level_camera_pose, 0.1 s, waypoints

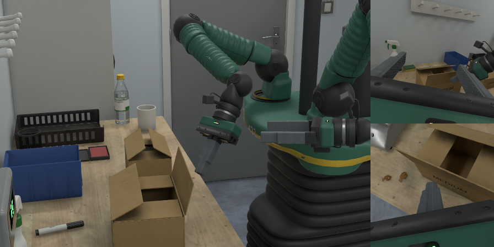R 36 612 1440, -42 77 -48, -76 0 66, 0. L 189 447 1275, -97 7 25, 25 11 96, 110. Camera 809, 0 32 95, 100 1 0
R509653610458577452424500566000 L547612569403507525525511596110

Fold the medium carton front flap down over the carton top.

R496650607458576451424500565000 L547612569403507525525512596110
